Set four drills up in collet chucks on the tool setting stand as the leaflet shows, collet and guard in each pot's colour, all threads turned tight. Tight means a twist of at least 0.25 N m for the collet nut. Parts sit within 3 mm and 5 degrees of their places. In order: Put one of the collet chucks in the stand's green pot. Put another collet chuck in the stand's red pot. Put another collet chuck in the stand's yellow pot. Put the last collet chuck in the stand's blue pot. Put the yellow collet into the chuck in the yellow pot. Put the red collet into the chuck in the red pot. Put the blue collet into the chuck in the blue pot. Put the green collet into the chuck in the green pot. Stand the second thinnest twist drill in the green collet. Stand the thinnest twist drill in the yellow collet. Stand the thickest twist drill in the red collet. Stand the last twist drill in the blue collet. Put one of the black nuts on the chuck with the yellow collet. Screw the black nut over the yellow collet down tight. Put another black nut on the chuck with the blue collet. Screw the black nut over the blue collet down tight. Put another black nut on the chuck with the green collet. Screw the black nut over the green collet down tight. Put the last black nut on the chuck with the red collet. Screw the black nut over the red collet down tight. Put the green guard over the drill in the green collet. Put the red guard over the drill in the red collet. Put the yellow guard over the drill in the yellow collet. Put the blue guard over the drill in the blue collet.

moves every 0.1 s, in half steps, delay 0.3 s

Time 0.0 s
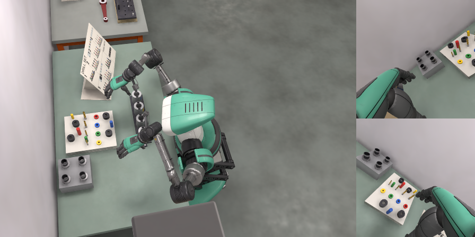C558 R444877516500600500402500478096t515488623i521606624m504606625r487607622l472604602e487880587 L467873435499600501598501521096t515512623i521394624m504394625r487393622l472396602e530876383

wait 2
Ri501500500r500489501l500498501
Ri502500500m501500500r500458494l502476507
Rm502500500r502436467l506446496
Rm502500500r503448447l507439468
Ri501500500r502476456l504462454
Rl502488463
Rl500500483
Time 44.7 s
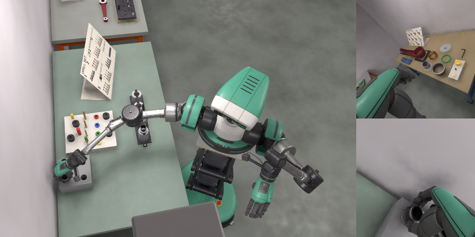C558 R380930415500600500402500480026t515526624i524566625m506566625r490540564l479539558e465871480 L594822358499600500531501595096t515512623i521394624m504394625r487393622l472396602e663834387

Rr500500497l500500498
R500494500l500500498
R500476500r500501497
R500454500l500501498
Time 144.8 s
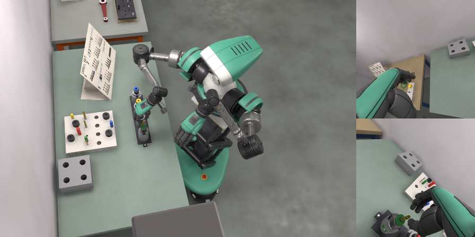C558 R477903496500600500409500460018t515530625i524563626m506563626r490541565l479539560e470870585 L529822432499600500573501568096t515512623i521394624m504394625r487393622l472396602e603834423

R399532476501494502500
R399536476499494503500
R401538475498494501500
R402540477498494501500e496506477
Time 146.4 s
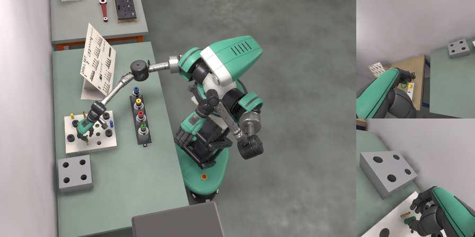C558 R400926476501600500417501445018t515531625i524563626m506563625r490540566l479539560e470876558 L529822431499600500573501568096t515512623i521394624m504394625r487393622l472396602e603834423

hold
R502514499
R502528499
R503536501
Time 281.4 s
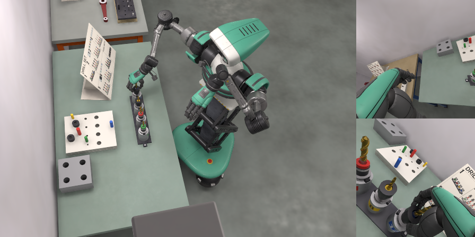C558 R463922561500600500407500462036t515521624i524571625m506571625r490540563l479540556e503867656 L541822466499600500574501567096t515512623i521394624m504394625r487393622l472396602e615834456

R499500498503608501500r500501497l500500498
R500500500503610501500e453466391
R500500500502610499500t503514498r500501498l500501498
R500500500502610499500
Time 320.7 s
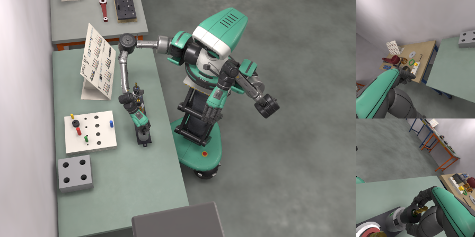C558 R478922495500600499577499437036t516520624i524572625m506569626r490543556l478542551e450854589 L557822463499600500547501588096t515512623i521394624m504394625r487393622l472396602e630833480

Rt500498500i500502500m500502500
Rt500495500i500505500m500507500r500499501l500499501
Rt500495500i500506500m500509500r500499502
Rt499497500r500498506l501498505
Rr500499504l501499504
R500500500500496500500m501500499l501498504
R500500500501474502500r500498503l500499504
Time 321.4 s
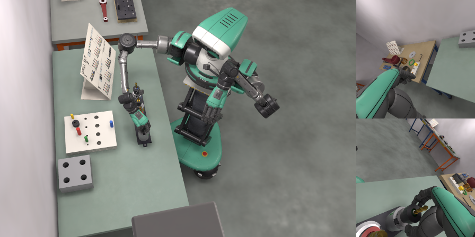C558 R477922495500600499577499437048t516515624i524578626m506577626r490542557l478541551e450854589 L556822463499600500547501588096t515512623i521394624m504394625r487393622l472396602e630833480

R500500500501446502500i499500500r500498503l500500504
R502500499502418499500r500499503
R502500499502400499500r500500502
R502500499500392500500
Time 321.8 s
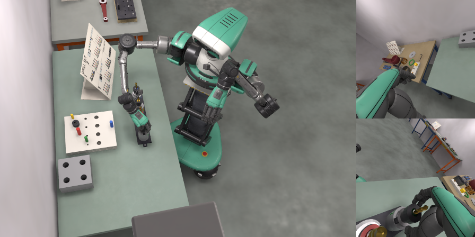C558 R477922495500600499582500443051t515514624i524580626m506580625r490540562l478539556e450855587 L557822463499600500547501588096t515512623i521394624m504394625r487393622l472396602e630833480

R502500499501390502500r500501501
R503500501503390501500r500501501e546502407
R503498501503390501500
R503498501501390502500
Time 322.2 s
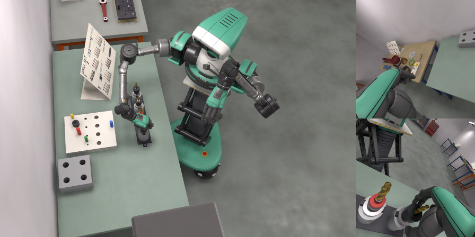C558 R477922495500600499599500510051t515514624i523580626m507580625r490539565l478539559e454858570 L556822463499600500547501588096t515512623i521394624m504394625r487393622l472396602e630833480

R500500500501392502500
R500500500502392503500e537470463
R501498502502390503500e531456473
R499496503501390502500
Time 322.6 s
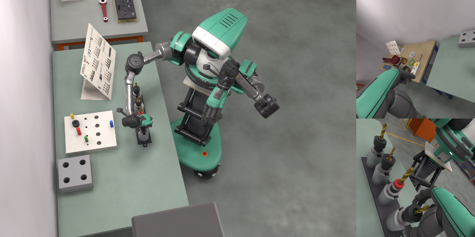C558 R478922495501600499560500580051t515514624i523580626m507580625r490540566l478539559e464858553 L557822463499600500547501588096t515512623i521394624m504394625r487393622l472396602e630833480

R499500503501390502500
R498500501499390503500
R498498501498392501500e488462527
R498498501500392500500
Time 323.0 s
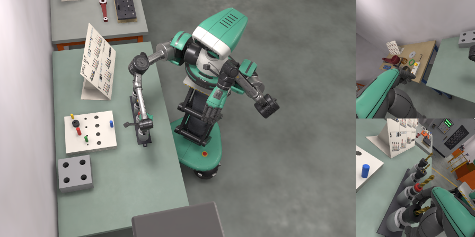C558 R478922495501600500482500598051t515514624i523580626m507580625r490540566l478539559e469851548 L557822463499600500547501588096t515512623i521394624m504394625r487393622l472396602e630833480

R498498501501392502500
R501498502500392500500e464486559
R501498502500392500500
R498500501498392501500
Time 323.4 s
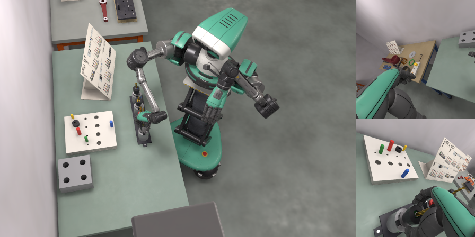C558 R478922495501600500415501553051t515514624i523580626m507580625r490540566l478539559e467844554 L556822463499600500547501588096t515512623i521394624m504394625r487393622l472396602e630833480

R498500501500392500500
R501500502499390498500e455534608
R500500500499394498500
R497500502499410498500e475544590
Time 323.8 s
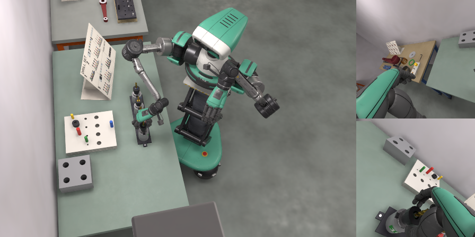C558 R478922495500600500404500474051t515514624i523580626m507580625r490540566l478539559e459842568 L557822463499600500547501588096t515512623i521394624m504394625r487393622l472396602e630833480

R497498499497430499500e484540566
R497500499497462499500
R497498499
hold
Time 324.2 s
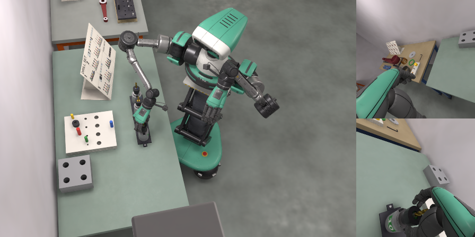C558 R478922496500600501450500414051t515514624i523580626m507580625r490540566l478539559e451849589 L556822463499600500547501588096t515512623i521394624m504394625r487393622l472396602e630833480

Rt500503500i500497500m500498500
Rt500505500i500495500m500495500
R500500500500500500500t500505500
Rt500505500i500495500m500495500
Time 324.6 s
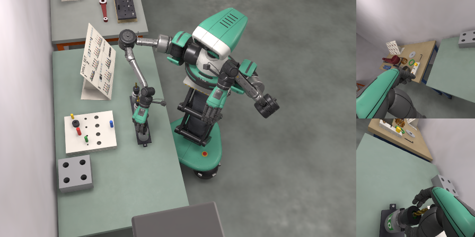C558 R478922495500600499465499406051t515514624i523580626m507580625r490540566l478539559e450852594 L557822463499600500547501588096t515512623i521394624m504394625r487393622l472396602e630833480

R500500500t500499500i500494500m500496500
Rm500496501
Ri500494500m500496501
Ri500494500m500495500
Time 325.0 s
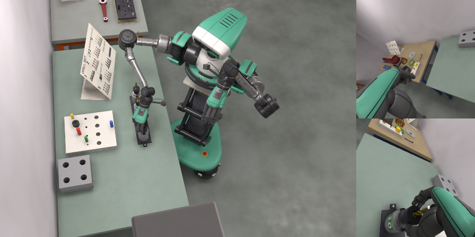C558 R478922495500600499465499406043t515517625i523575626m507574625r490540566l478539559e450852594 L556822463499600500547501588096t515512623i521394624m504394625r487393622l472396602e630833480

Ri500499500m500494500
Rm500494500
Rt500505499i500496499m500498499
Rt500510499i500493499m499497498r500500499l501500499
Rt501514498i499491498m499495497r500500497l501500497
Rt501510499i499493498
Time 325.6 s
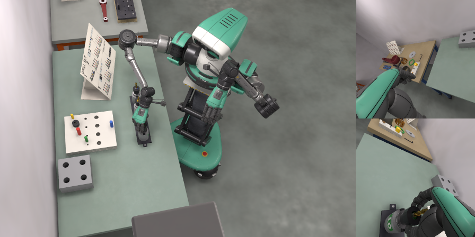C558 R477922495500600499465499406037t515517624i524568626m507568626r490540566l478540559e450852594 L556822463499600500547501588096t515512623i521394624m504394625r487393622l472396602e630833480

R501500502500504500500r500500497
R501500502500526500500r500500497l501500498
R501500502502554499500t501511498i499492498l501501498
R501500502502582499500t502513498m500494498r500500497l500500498
R503500501500602500500i499491498r500500497l500500498
R503500501498610501500l500500498
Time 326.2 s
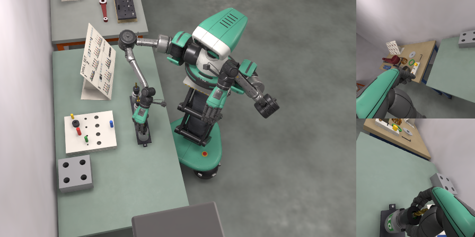C558 R477922495500600499457499410036t514517624i524568625m506567625r490540562l479540556e450852592 L556822463499600500547501588096t515512623i521394624m504394625r487393622l472396602e630833480

R503500498501610502500t503513498r500501498l500501498e536496397
R503500498501610502500t504513498r500501498l500501498
R503500498501610502500e541506415
R503500498502610499500e549484424 Le503498501
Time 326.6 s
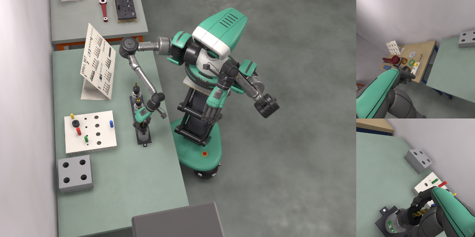C558 R477922496501600499409500459035t513518624i524568625m506567625r490540559l479540553e454850575 L556822463499600500547501588096t515512623i521394624m504394625r487393622l472396602e630833480

R503500496500610500500t505513498r499502499l500501499e551476435
R502500495500612500500e544488448
R502500495500612500500
R499500494500610500500
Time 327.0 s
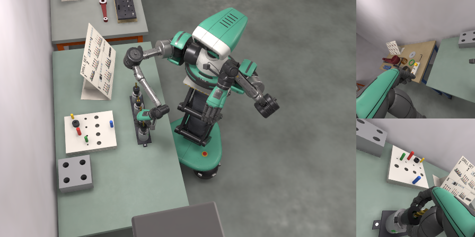C558 R478922496500600500408500539035t513518624i524568625m506567625r490541557l478541552e463849557 L556822463499600500547501588096t515512623i521394624m504394625r487393622l472396602e630833480

R499502494500610500500
R497502495497610499500
R497502495497610499500e485520511
R495502496497612499500
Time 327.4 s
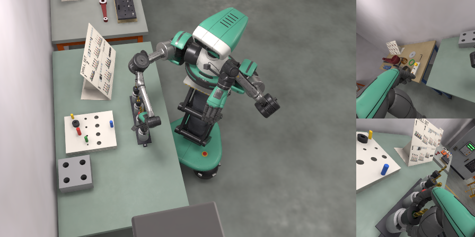C558 R478922496500600500466500594035t514518624i524568626m506568625r490542556l478542551e469850549 L557822463499600500547501588096t515512623i521394624m504394625r487393622l472396602e630833480

R493502495498612501500
R493502495498612501500
R492502498497612499500t505512499i498489498r500501500
R492502498497612499500
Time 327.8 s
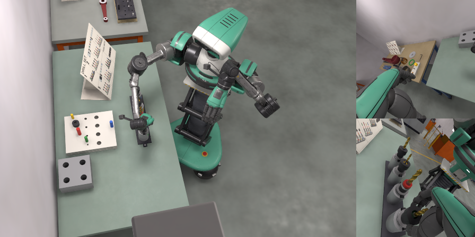C558 R479922496500600500546500589035t514518624i524569626m506568625r490542556l478542551e466855551 L557822463499600500547501588096t515512623i521394624m504394625r487393622l472396602e630833480

R490502499497610499500
R491502500497610499500
R492502502498610501500t502511498i498488497
R492502502498594501500e483484583 Le500500500
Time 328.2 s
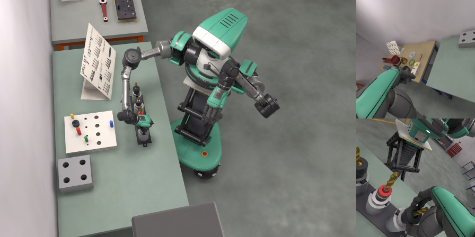C558 R479922495499600501597500526035t516519624i524570626m506568625r490543556l478542551e457856565 L557822463499600500547501588096t515512623i521394624m504394625r487393622l472396602e630833480

R495500503497572499500e491484562
R495500503497540499500
R497500502497514499500
hold
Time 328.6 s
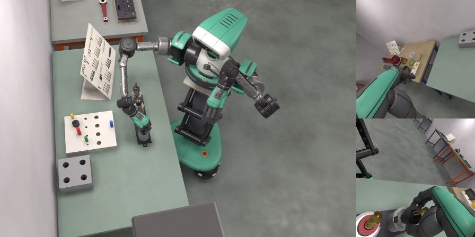C558 R478922495499600501587501452035t516519625i524570626m506568625r490543556l478542551e451854584 L557822463499600500547501588096t515512623i521394624m504394625r487393622l472396602e630833480

hold
Rt501509499i498491498m501495499
Rt500503500i499497500m500498500
Rt500499500i500501500m500501500
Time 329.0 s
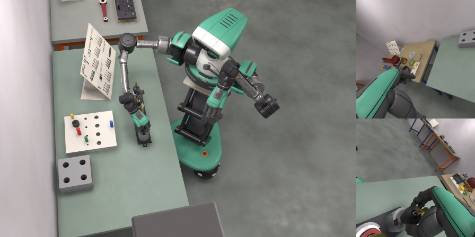C558 R478922495500600499577499437035t516519625i524569626m506568625r490543556l478542551e450853589 L557822463499600500547501588096t515512623i521394624m504394625r487393622l472396602e630833480

Rt500499500i500501500
Rt500498500i500501500m500502500
Rt500497500i500502500m500502500
R498500501t500494499i500506499m500507499r500499501l500499501
Rt500494500i500510499m500511499r500500503
Rt500498500i500507499m500509499r500498506l501498505
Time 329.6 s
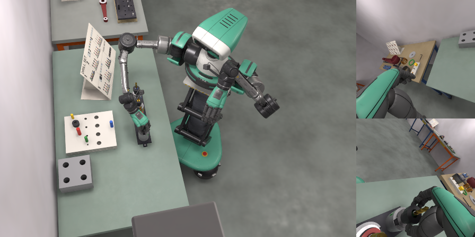C558 R478922495500600499577499437039t515517625i524572626m506570626r490543556l478542551e450853589 L557822463499600500547501588096t515512623i521394624m504394625r487393622l472396602e630833480

Rt500501500i500503500m500504500r500499504l501499503
R500500500500496500500i500499500r500497504l501499506
R500500500500474500500m500499500r500498504
R500500500503446501500l500499504
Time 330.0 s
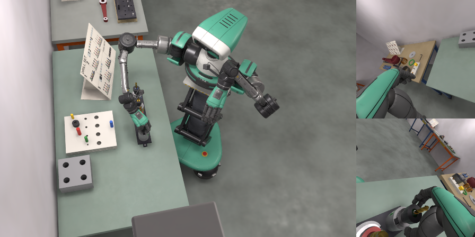C558 R477922495500600499577500437054t515511624i524581625m506580625r490542559l478541553e450853589 L556822463499600500547501588096t515512623i521394624m504394625r487393622l472396602e630833480

R499500498503418501500r500500502l500500502
R501500497500400500500r500501501
R503500498500392500500r500501501
R502498499500390500500
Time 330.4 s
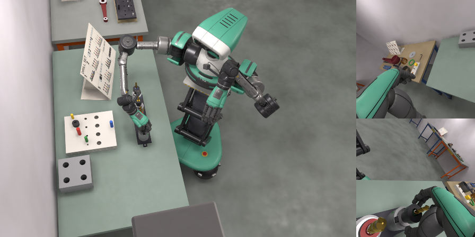C558 R477922495500600500589500454052t515513624i524580625m506580625r490539564l479539558e451854584 L557822463499600500547501588096t515512623i521394624m504394625r487393622l472396602e630833480

R503498501503390501500e548498406
R503500501503390501500
R500498500501390502500
R500500500501390502500
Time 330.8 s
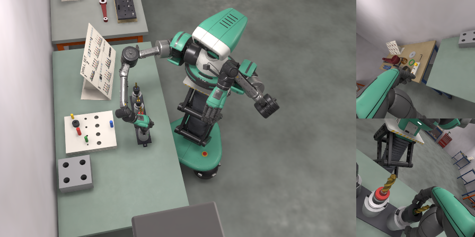C558 R478922495500600499595500530052t515513624i524580625m506580625r490540566l478539560e457857565 L556822463499600500547501588096t515512623i521394624m504394625r487393622l472396602e630833480

R500498500501392502500
R501498502499392503500e525468475
R501498502499390503500e519452489
R498498501501390502500
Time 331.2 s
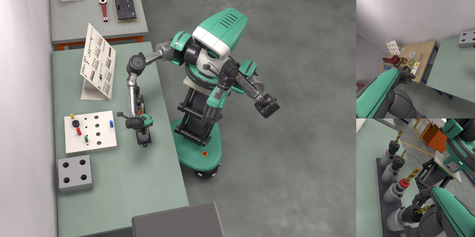C558 R478923495501600499542500591052t515513624i524580625m506580625r490540566l478539560e466856551 L557822463499600500547501588096t515512623i521394624m504394625r487393622l472396602e630833480

R498498501501390502500
R499500503499390503500
R498498501498392501500e482462538
R498498501500392500500e474474547
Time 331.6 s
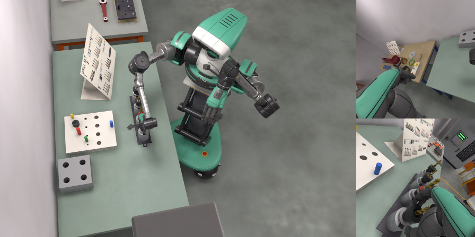C558 R478922495501600500462501592052t515513624i524580625m506580625r490540566l478539560e470849548 L557822463499600500547501588096t515512623i521394624m504394625r487393622l472396602e630833480

R501498502501392502500
R501498502500392500500
R500498500500392500500
R500500500500392500500e453516595
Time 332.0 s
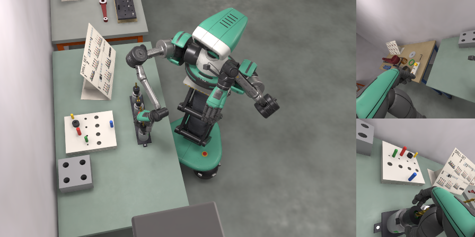C558 R478922495500600500406500534052t515513624i524580625m506580625r490540566l478539560e465842556 L557822463499600500547501588096t515512623i521394624m504394625r487393622l472396602e630833480

R500500500499392498500e451540608
R499500503499394498500e456556614
R497500502497410499500
R496500500497432499500
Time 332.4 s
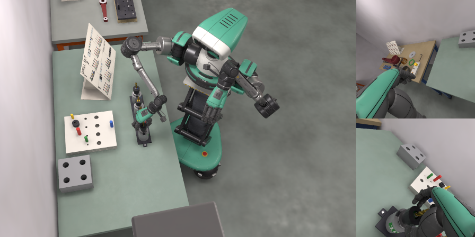C558 R478922495500600501411500454052t515513624i524580625m506580625r490540566l478539560e456842573 L557822463499600500547501588096t515512623i521394624m504394625r487393622l472396602e630833480

R497498499499462498500
hold
hold
Rt500503500i500497500m500498500
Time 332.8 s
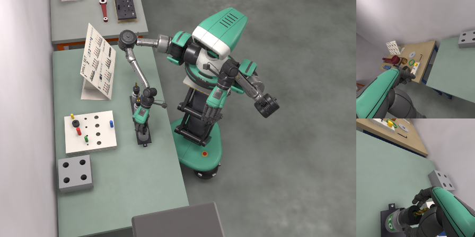C558 R478922496499600500460500408052t515513624i524580625m506580625r490540566l478539560e450851592 L556822463499600500547501588096t515512623i521394624m504394625r487393622l472396602e630833480

Rt500505500i500495500m500496500
R500500500500500500500i500495500m500496500
R500500500t499504500i500495500m500496500
Rt499499500i500495500m500496500
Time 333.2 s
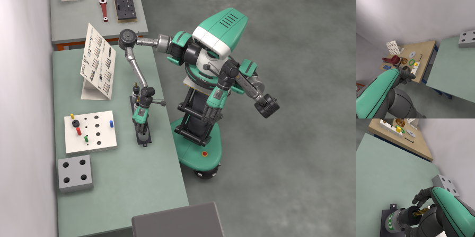C558 R478922495500600500465500406051t515514624i524579626m506580625r490540566l478539560e450851593 L557822463499600500547501588096t515512623i521394624m504394625r487393622l472396602e630833480

Rt500499500i500494500m500496500
Ri500494500m500496500
Ri500494500m501496500
Ri500500499m501496500
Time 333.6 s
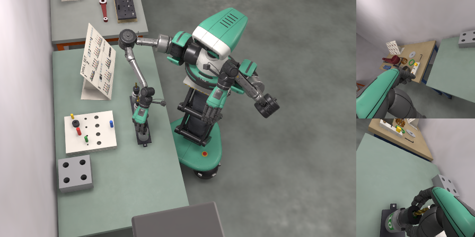C558 R478922495500600500465500406042t515517624i524573626m506575625r490540566l478539560e450851593 L557822463499600500547501588096t515512623i521394624m504394625r487393622l472396602e630833480

Rm500496500
Rm500496500
Rt500505500i499495500m500499500
Rt500510499i499493500m500497499r500500497l501500498
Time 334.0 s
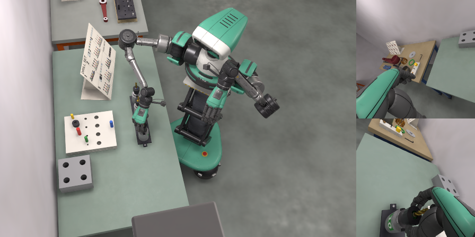C558 R477922495500600500465500406039t515516624i524570625m507569625r490540566l478539560e450851593 L556822463499600500547501588096t515512623i521394624m504394625r487393622l472396602e630833480

Rt500508499m500498499
R501500502500504500500t500508499m500497499r500500497l501500497
R501500502500528500500t501509499m500496499r500500497
R501502502500556500500l500500498
R500502500500582500500i499493498r500500497l500500498
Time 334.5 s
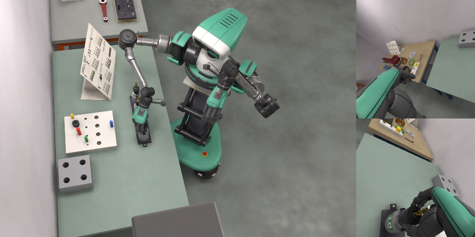C558 R477922495500600500465500406037t515518624i524569626m506569625r490540564l479539558e450851593 L556822463499600500547501588096t515512623i521394624m504394625r487393622l472396602e630833480

R502502499500600500500t502510498m499495498r500500497l500500498
R502500499501608502500t502512498i499492498l501501498e531486396
R502500499501610502500t503513498r500501497l500501498
R503500498501610502500l500501498
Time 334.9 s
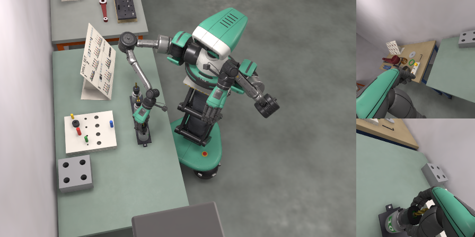C558 R477922496501600500432500426036t514518624i524569626m507569625r490540561l479540555e451850585 L557822463499600500547501588096t515512623i521394624m504394625r487393622l472396602e630833480

R503500498500610500500l500501498e539514418
R502500499502610499500t504513498r500501499e544498427 Le500500500
R502500499502610499500e549484436
R503500496500610500500
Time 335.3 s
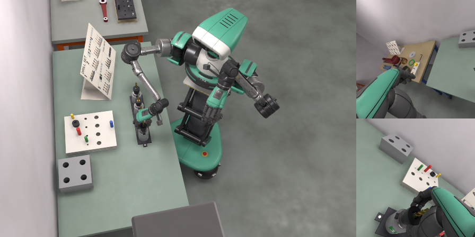C558 R477922496500600499400500499036t513518624i524568625m506568625r490541558l479541553e458849565 L557822463499600500547501588096t515512623i521394624m504394625r487393622l472396602e630833480

R502500495500610500500t504512498r499501499
R500500496499610498500
R500500496499610498500
R500502496499610498500
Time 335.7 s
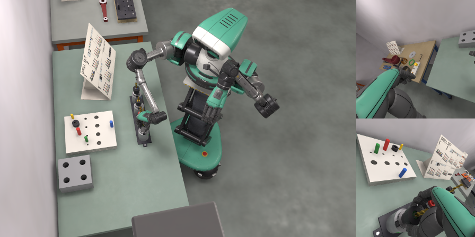C558 R478923496499600500432500573035t514519624i524568626m506569625r490541557l479541552e467849552 L557822463499600500547501588096t515512623i521394624m504394625r487393622l472396602e630833480

R498502497497610499500
R497502495497610499500i498491498r500501500
R497502495497610499500
R495502496497610499500e460504555
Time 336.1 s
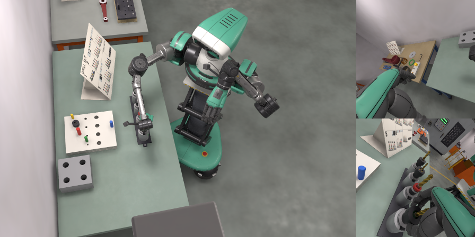C558 R478922496500600500507500600035t514520624i525569626m506570625r490542556l478541551e468856549 L557822463499600500547501588096t515512623i521394624m504394625r487393622l472396602e630833480

R493502495497610499500
R493500495497612499500
R494500497497612499500
R492502498497612499500t501509499i498489497m501493498e464488599
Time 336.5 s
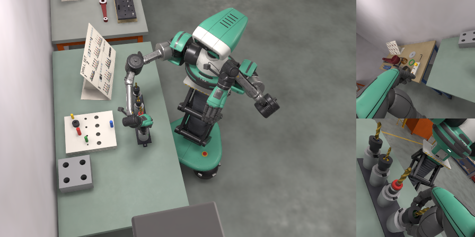C558 R479923496499600500578500563035t515520624i524570626m506570625r490543556l478541551e461859557 L557822463499600500547501588096t515512623i521394624m504394625r487393622l472396602e630833480

R492502498496608500500
R492500498496594500500
R493500499497572499500
R493500499497542499500
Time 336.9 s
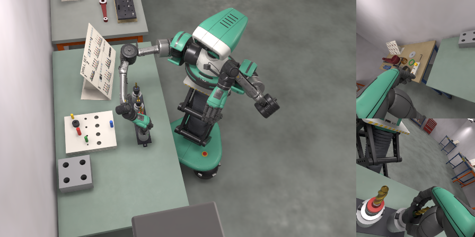C558 R478922495500600501599500485035t516520624i524570626m506570625r490543556l478541551e452858576 L557822463499600500547501588096t515512623i521394624m504394625r487393622l472396602e630833480

hold
R495500498
hold
Rt501508499i499493499m500496499
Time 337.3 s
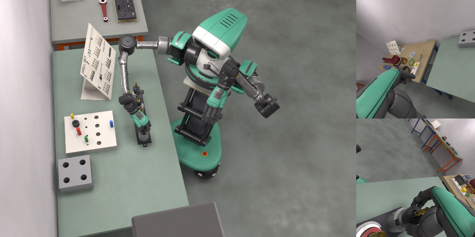C558 R478922495500600500578500437035t516519624i524569625m507569625r490543556l478541551e450856589 L557822463499600500547501588096t515512623i521394624m504394625r487393622l472396602e630833480

Rt500503500i500498500m500499500
Rt500499500i500501500m500501500
Ri500501500m500501500
Rt500498500i499501500m500502500
Rt500497500i499501500m500502500
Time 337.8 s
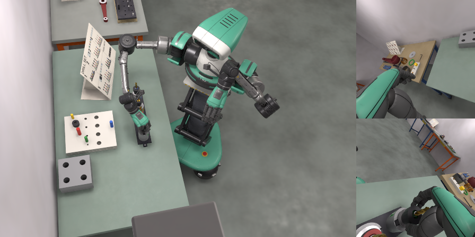C558 R478922495500600500577500437036t516519624i524570626m507570625r490543556l478541551e450856589 L557822463499600500547501588096t515512623i521394624m504394625r487393622l472396602e630833480

Rt500494500i499506500m500507500r500499501l500499501
Rt500496500i499509499m500507500r500498504l500499504
Rt499498500r500499503l500499503
Ri500503500r500499507l501498504
